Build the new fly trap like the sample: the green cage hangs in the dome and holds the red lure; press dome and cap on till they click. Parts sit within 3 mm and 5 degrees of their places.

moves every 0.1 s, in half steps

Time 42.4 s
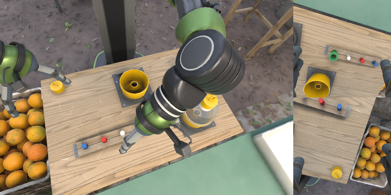C564 R434601298506599487424496435126t500425646i512574647m488574647e410542380 L508599272498600493414495450126t500575645i512426647m488426647e519540372

R500498502 L500498502
R500502502 L500502504
R498512502e500510494 L500512504e500510494
R498528504e500526496 L498528504e500526496
R498544504e500542496 L498544502e500540494
R500558502e500548496 L498558502e500546494
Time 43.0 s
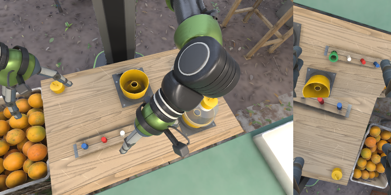C564 R434605298506599487424496435126t500425646i512574647m488574647e410546380 L508603272498600493414495450126t500575645i512426647m488426647e519543372

R500562502e500550494 L500562502e500550494
R500562502e500552494 L500562502e500550494
R500556502e500552496 L500556502e500552494
R498554504e500552496 L500552502e500552494
R498552504e500552496 L498550502e500552496
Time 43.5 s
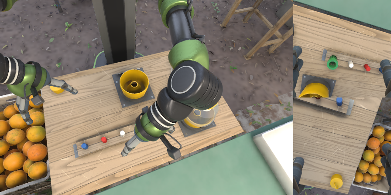C564 R434618298506599487424496435126t500425646i512574647m488574647e410557380 L508616272498600493414495450126t500575645i512426647m488426647e519555372

R498554502e500552496 L498552502e500552494
R500554502e500552494 L498554502e500552496
R500554502e500552494 L500554502e500552496
R500554502e500552496 L500552502e500552496
R500550502e500552496 L500550504e500552496
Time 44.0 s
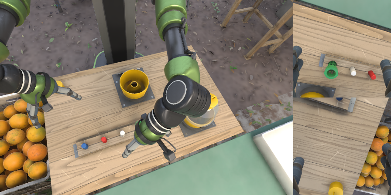C564 R434628298506599487424496435126t500425646i512574647m488574647e410568380 L508626272498600493414495450126t500575645i512426647m488426647e519566371

R500542502e500552496 L500542504e500552496
R500528502e500540496 L500528504e500540496
L500514502
hold
hold
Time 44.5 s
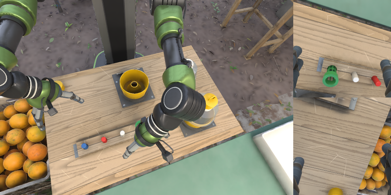C564 R434635298506599487424496435126t500425646i512574647m488574647e410576380 L508633272498600493414495450126t500575645i512426647m488426647e519574372

R498500504
hold
hold
R514498500t500503500i500497500m500497500 L500484504t500497500i500503500m500503500
R532496499498502498500t500511500i500489500m500489500 L502466510498500498500t500491503i500507502m500507502
R560492496494502496500t500512500i500488500m500488500 L511442526496500496500t500498500i500502500m500502500
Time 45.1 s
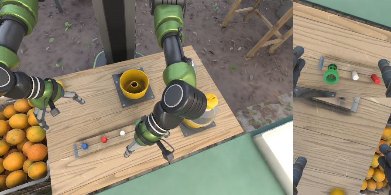C564 R437635298506599487424496435117t500432646i512566647m488566647e411576380 L508630272499600492414495450123t500570647i512430647m488430647e519574372

R584488495492504492500t500511499i500489499m500489499 L521428545494500496500t500488503i500509502m500509502
R608486493490504490500t500511499i500490499m500490499 L536424573492500494500t500502499i500499499m500499499
R622486490488506488500t500511500i500489500m500489500 L549434596490500492500
R632486490486506486500t500505501i500496501m500496501 L558450614488500490500
R634486488484508487500t500521500i500484501m500484501 L562466622488502490500
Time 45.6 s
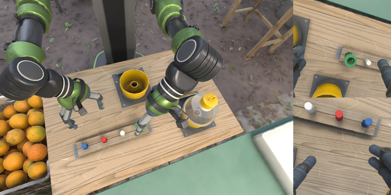C564 R460633295512597479421496438088t500447646i512552647m488552647e418575380 L517617289503599485413495450124t500571646i512430647m488430647e521584387

R636486488481508485500t500503500i500498500m500498500 L564480626488502490500
R636488488481508485500t500520498i500484499m500484499 L564488628488502488500t500501499i500499500m500499500
R634492490483506485500t500494499i500503499m500503499 L564498630488500488500
R632494490486506486500 L564504630488500488500
R624496490486506486500t500489500 L564510628488500488500
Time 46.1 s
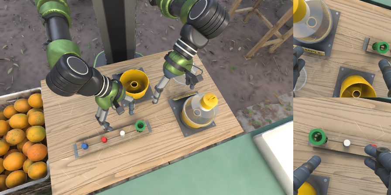C564 R488631292520592467418497443076t500453645i512546647m488546647e428573380 L531615314510596475413497451126t500572645i512429647m488429647e520593412

R612500490488506490500 L564512628488500488500
R586508493492504492500 L564516628488500488500
R560512496 L562520626488500488500
R532510499 L562526626488502490500
L560528624490500490500
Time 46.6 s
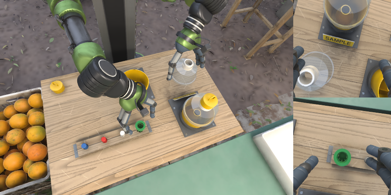C564 R503633290522590463417498445081t500450645i512548646m488548646e436567377 L544619337516593467412498452126t500572645i512429647m488429647e512594437

L556532616490500490500
L551532602492500492500
L539532579
L528530555
L515520532500500498500
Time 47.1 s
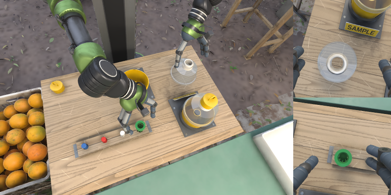C564 R503633290523590463417498445081t500450645i512548646m488548646e437567377 L554626357520590462412499453126t500572645i512429647m488429647e499592447

hold
hold
R498498502 L498500504
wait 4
R498496504 L498498502
L496496504
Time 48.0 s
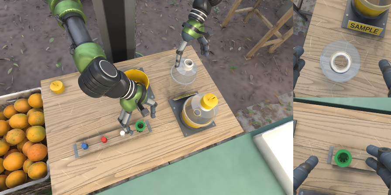C564 R503633290523590463417498445081t500450645i512548646m488548646e437566377 L555627358520590462412500452126t500572645i512429647m488429647e498591448

hold
hold
L498498502
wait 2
Rt500509500i500495500m500495500 L498512504500504500500t500494500i500505500m500505500
Rt500511500 L498524506500508500500
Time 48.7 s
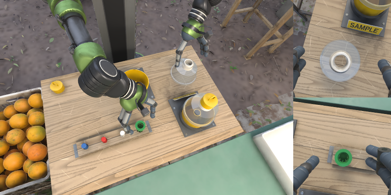C564 R503633290523590463417498445078t500452645i512547646m488547646e437567377 L555627358520590462412500453124t500571645i512430647m488430647e498591448

Rt500505500i500495500m500495500 L496542508500516500500t500495500i500504500m500504500
Rt500504500i500495500m500495500 L496554510500520500500t500495500i500504500m500504500
Ri500495500m500495500 L496564512500524500500t500495500i500504500m500504500
Rt500501500i500499500m500499500 L496564510500522500500t500495500i500504500m500504500
Rt500510499i500493500m500493500 L496558508500516500500t500495500i500504500m500504500
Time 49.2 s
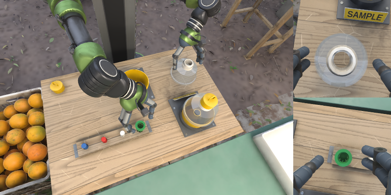C564 R503633290523590463417498445063t500460646i512540646m488540646e437567377 L554640360514590459406500466106t500561645i512438647m488438647e498591446

Rt500501500i500498500m500498500 L496546506t500495500i500504500m500504500
Rt500509499i500492500m500492500 L498530504t500495500i500504500m500504500
Rt500496500i500501500m500501500 Lt500499500i500504500m500504500
Ri500501500m500501500 Lt500491501i500506501m500506501
Lt500471499i500521501m500521501
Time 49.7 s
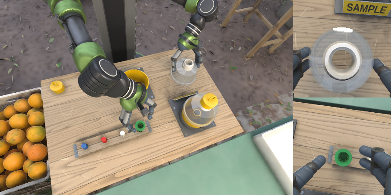C564 R503633290523590463417498445058t500462645i512537646m488537646e437567377 L554644360513590459405500469099t500558645i512441647m488441647e498592446

L498502502500500500500t500453493i500535499m500535499
Lt500448490i500540498m500540498
Lt500448488i500543496m500543496
L498498502t500449489
R498498502 L498486502
L496466500500504500500i500544496
L484438495500510500500
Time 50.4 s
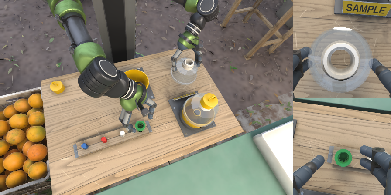C564 R503633290523590463417498445059t500461645i512537646m488537646e437567377 L554643360513590459405500469096t500554645i512441647m488442647e498592446

L468414489500516500500
L439406478500522500500
L413410469500528500500
L391426459498532500500
L379442456498534500500
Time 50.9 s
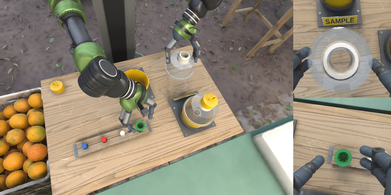C564 R503633290523590463417498445059t500461645i512537646m488537646e436567377 L541626355507590458401501484096t500554645i512441647m488442647e501592448

L372460452498536502500
L368472450500536502500
L366484448500536502500
L366490448500534502500
L370500452500530502500
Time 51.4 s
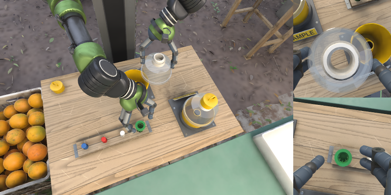C564 R503633290523590463417498445059t500461645i512537646m488537646e437567377 L515620345497590457400500509096t500554645i512441647m488442647e511593447

L383506456498524502500
L407512465498516502500
L433514476498510502500
L460512487
hold
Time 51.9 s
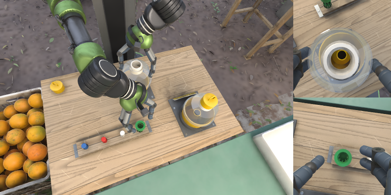C564 R503633290523590463417498445059t500461645i512537646m488537646e436567377 L497622338491590458402500520096t500554645i512441647m488442647e515594441

hold
hold
hold
L500508498
L500518496502500498500
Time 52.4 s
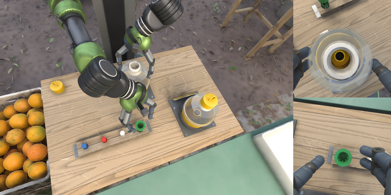C564 R503633290523590463417498445059t500461645i512537646m488537646e436567377 L496623337491590458402499521096t500554645i512441647m488442647e515594441

L500524496
L498526500
L498526502
L498526502
L500526502
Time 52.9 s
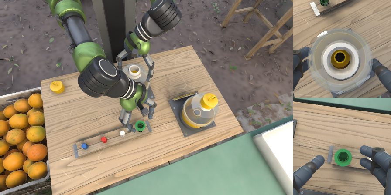C564 R503632290523590463417498445059t500461645i512537646m488537646e436567377 L496628337491590458402500521096t500554645i512441647m488442647e515594441

L500534504
Li500543496m500542496
L500532502
hold
hold
L500520502
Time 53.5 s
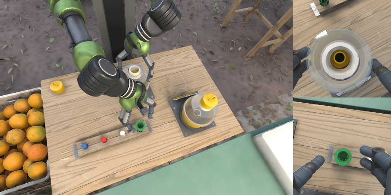C564 R503632291523590463417498445059t500461645i512537646m488537646e437566376 L496628337491590457402500521096t500554644i512440646m488441646e515594441

L500508502
L500498502
L500490502
L500488502
hold
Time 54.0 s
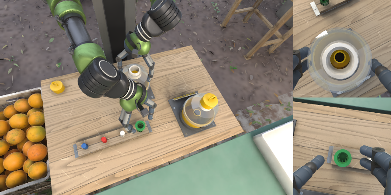C564 R503633290523590463417498445059t500461645i512537646m488537646e436567377 L496627336491591459402500521096t500554645i512441646m488441646e515594441

hold
hold
hold
hold
R498510502t500505500i500495500m500495500 L498504502t500468497i500527501m500526501
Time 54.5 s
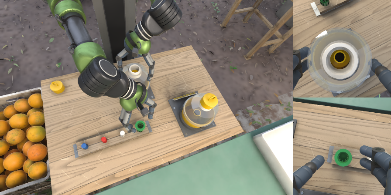C564 R503633290523590463417498445059t500461645i512537646m488537646e436567377 L496627337491591459402500521096t500554645i512441646m488441646e515594441

R498520502 L498510502t500495501i500505501m500504501
R498534504t500505500i500495500m500495500 L498510502t500501500i500499500m500499500
R496542504t500505500i500495500m500495500 Lt500502500i500498500m500498500
R498544504t500505500i500495500m500495500 Lt500503500i500497500m500497500
R498536502t500505500i500495500m500495500 Lt500507500i500495500m500495500
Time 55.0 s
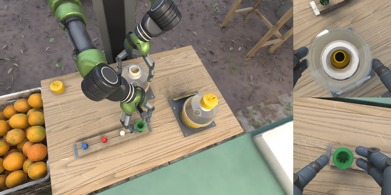C564 R503640290523590463417498445043t500469645i512530647m488530647e437565375 L496628337491591458402500521104t500558645i512437646m488437646e515594441

R498522502t500505500i500495500m500495500 Lt500515500i500489500m500490500
Rt500504500i500495500m500495500 L500494502t500511500i500493500m500494500
Rt500505500i500495500m500495500 L500480504t500506501i500499501m500499501
Rt500504500i500495500m500495500 L500462504t500500501i500504501
Rt500501500i500495500m500495500 L506440502500496500500
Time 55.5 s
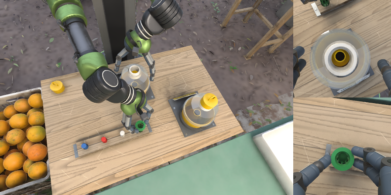C564 R503642290523590463417498445032t500474645i512524647m488524647e438564374 L496625337491591458402500521122t500570645i512431647m488431647e515594441

Rt500501500i500499500m500499500 L518422499500490500500i500502500m500501500
Rt500506499i500497499m500496499 L552420496500480500500
Rt500511497i500494498m500494498 L586426495502468500500
R498486504t500512496i500493497m500492497 L614442494502460500500
R498468506t500512496i500491497m500491497 L626456492502456500500
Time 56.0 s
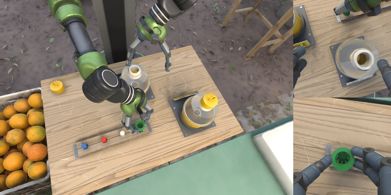C564 R503642290523590463417498445030t500476645i512523646m488523647e438564374 L511610336498591458400499502121t500569646i512432647m488432647e515594437

R497444518500498500500t500511497 L628470492502460500500
R493426534500496500500t500510497m500490497 L620480494502464498500
R490410556500494502500 L598488497502476498500
R484402575500492502500 L572492498500484498500
R483400589500492502500 L542496499
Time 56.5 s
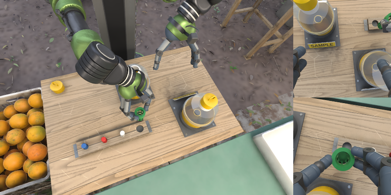C564 R502625299523590464419498442029t500477645i512523646m488523646e434574384 L532607334506591460402499483121t500569646i512432647m488432647e515595431

R481402595500490502500
R483404597500490502500
R483406599502490502500
R483410603502490504500
R481416605502490504500
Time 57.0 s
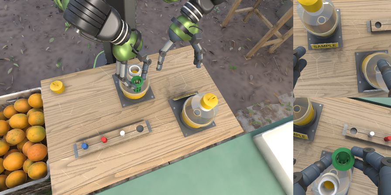C564 R499608317524591465422497437029t500477645i512523646m488523646e429582396 L534607334507591460402500482121t500569646i512432647m488432647e516595430

R483430605
R483450597502492502500
R488480574
R492506550
hold
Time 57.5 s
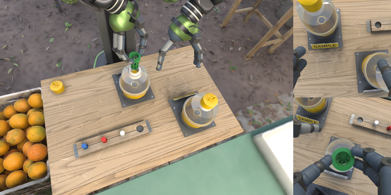C564 R496600335525591467426496433029t500477645i512523646m488523646e426587405 L534607334507591460402500482121t500569646i512432647m488432647e516595430

R496510512
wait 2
R500500502
hold
R500504500
R500512500500500498500
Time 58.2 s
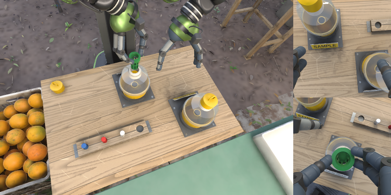C564 R496601336525591467426496433029t500477645i512523646m488523646e426587406 L534607334507591460402500482121t500569646i512432647m488432647e516595430

R500522498
R500526500
R498530500
R498536502
R498544502
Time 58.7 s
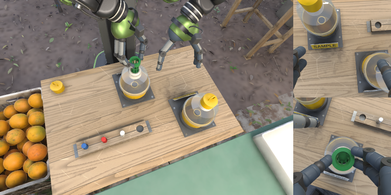C564 R497607335525591467426497433029t500477645i512523646m488523646e425588408 L534607334507591460402500482121t500569646i512432647m488432647e516595430

R498548502
R498544502
R498536502
R498524502
R498512502
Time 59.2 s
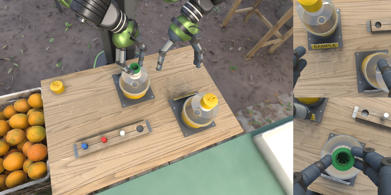C564 R497615335525591467426497433029t500477645i512523646m488523646e423589410 L534607334507591460402500482121t500569646i512432647m488432647e516595430

hold
R498502504
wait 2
R500500502t500507498i500493498m500493498
R500498502t500503500i500498500m500497500
Rt500499500i500501500m500501500
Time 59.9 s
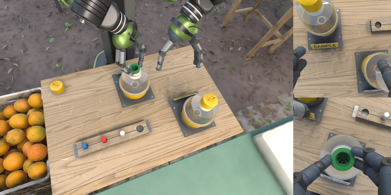C564 R496616335525591467426497433030t500476645i512523646m488523646e423589410 L534607334507591460402500482121t500569646i512432647m488432647e516595430

Rt500498500i500502500m500502500
Rt500497500i500503500m500503500
Rt500496500i500504500m500504500
Rt500496500i500504500m500505500
R498496502t500497500
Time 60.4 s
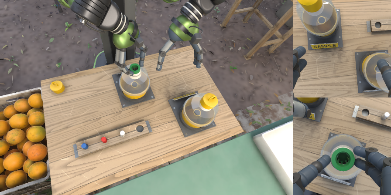C564 R497616335525591467426497433040t500471645i512528647m488528646e423589410 L534607334507591460402500482121t500569646i512432647m488432647e516595430

R498484502t500498500i500502500m500502500
R496470498
R487458480498502500500
R477458455498504500500
R464474425498506500500
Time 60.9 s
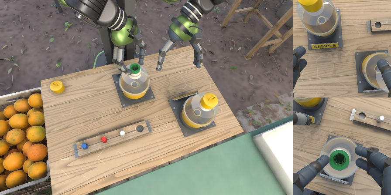C564 R495610332525591467425496434043t500469645i512529647m488530646e424588408 L534607334507591460402500482121t500569646i512432647m488432647e516595430

R455496401498508500500
R448518390498510500500
R446530386498512500500
R446540388498512500500
R446548390498512500500
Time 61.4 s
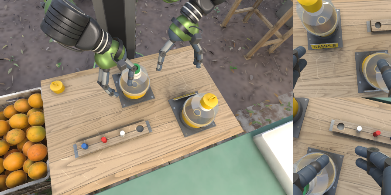C564 R486613310523591465421496439043t500469645i512529647m488530646e424583396 L534607334507591460402500482121t500569646i512432647m488432647e516595430

R449554392496512500500
R451560394496514500500
R453568397496512500500
R453574403496512500500
R459578419498510500500
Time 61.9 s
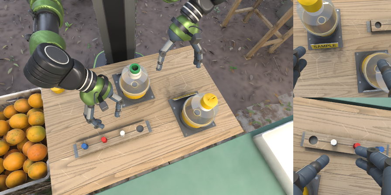C564 R476627288520590461416495446043t500469645i512529647m488530646e423576382 L534607334507591460402500482121t500569646i512432647m488432647e516595430

R468576435498508500500
R479566459
R487552478
R494532492498502500500
hold
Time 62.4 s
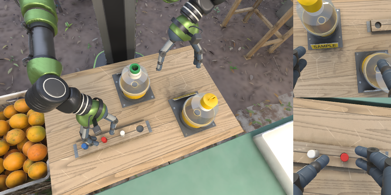C564 R471640279518590460414495449043t500469645i512529647m488530646e423569373 L534607334507591460402500482121t500569646i512432647m488432647e516595430

hold
hold
hold
R498504502500502500500t500505500i500495500m500495500
R498512502500506500500
R496522504500510500500i500495500
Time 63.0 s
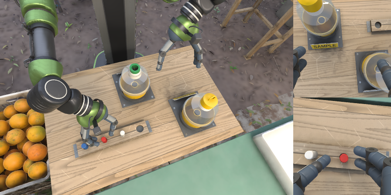C564 R471641278517590460413495451037t500473645i512526647m488527646e423568373 L534607334507591460402500482121t500569646i512432647m488432647e516595430

R496528504500512500500t500504500i500495500m500495500
R496530504500510500500t500504500i500495500m500495500
R498528504t500504500i500495500
R498520502t500504500i500495500m500495500
Rt500504500i500495500m500495500
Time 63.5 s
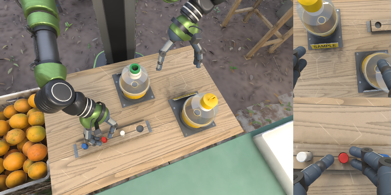C564 R471647279515590459410495456024t500478645i512519647m488521646e424568373 L534607334507591460402500482121t500569646i512432647m488432647e516595430

Rt500504500i500495500
Rt500504500i500495500m500495500
Rt500504500i500495500m500495500
Rt500504500i500495500
Rt500504500i500495500m500495500
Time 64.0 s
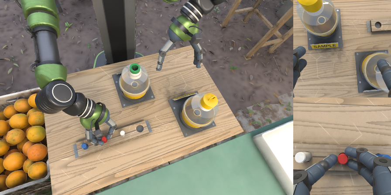C564 R471648279515590459410494456012t500484645i512513647m488514647e424567372 L534607334507591460402500482121t500569646i512432647m488432647e516595430

Rt500499500i500497500m500495500
Rt500502499i500498499m500498499
R500496504t500506498i500496498m500497498
R500484502t500510496i500494497m500495497
R500466506
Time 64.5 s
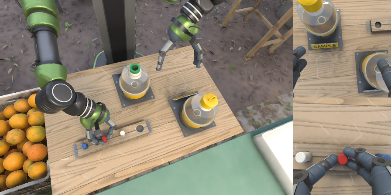C564 R471647279515590459410495456009t500486645i512510646m488513646e424568373 L534607334507591460402500482121t500569646i512432647m488432647e516595430

R507444520500498500500t500508497i500494498m500493498
R515426542500494500500
R526414567500490502500
R535408585500488502500
R539408595500486504500
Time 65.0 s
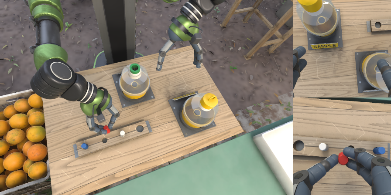C564 R475633287516590459413494452008t500486645i512510646m488513647e423577383 L534607334507591460402500482121t500569646i512432647m488432647e516595430

R541410599502486504500
R543412601502484504500
R543414603502484504500
R545416605502482504500 L498498502
R545418607502484504500
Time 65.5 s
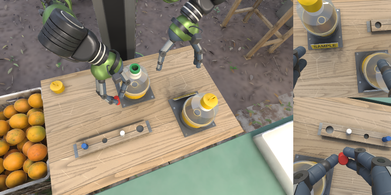C564 R484615307518591462418492443008t500486645i512510646m488513647e424583395 L534607334507591460402500482121t500569646i512432647m488432647e516595430

R548424611502484504500
R548428611502486502500
R545442609502486502500
R543458599500488502500
R532486577
